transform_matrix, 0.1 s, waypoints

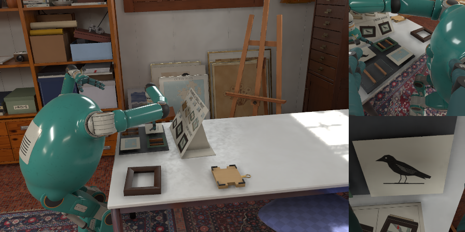R 538 57 54, 2 0 -100, 48 88 0, 126, tips 0 -93 134, 12 93 135, -12 93 135. L 244 256 306, 16 -93 -34, -98 -20 9, 126, tips 0 75 145, 12 -74 147, -12 -74 147. Base. Camera -428 -1545 837, 54 76 -37, 81 -59 -4
right matrix: -0.876 0.482 0.016 0.538 0.482 0.876 -0.005 0.057 -0.016 0.004 -1.000 0.054; gripper: 0.126; thumb: 0.000 -0.093 0.134; index: 0.012 0.093 0.135; middle: -0.012 0.093 0.135
left matrix: 0.148 -0.976 0.162 0.244 -0.317 -0.202 -0.927 0.256 0.937 0.086 -0.339 0.306; gripper: 0.126; thumb: 0.000 0.075 0.145; index: 0.012 -0.074 0.147; middle: -0.012 -0.074 0.147
base: 0.000 0.000 0.000

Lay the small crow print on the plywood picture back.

right matrix: -0.875 0.484 0.009 0.533 0.484 0.875 0.007 0.057 -0.004 0.011 -1.000 0.026; thumb: 0.000 -0.086 0.139; index: 0.012 0.085 0.140; middle: -0.012 0.085 0.140
left matrix: 0.148 -0.976 0.162 0.244 -0.317 -0.202 -0.927 0.257 0.937 0.086 -0.339 0.306
base: 0.000 0.000 -0.001
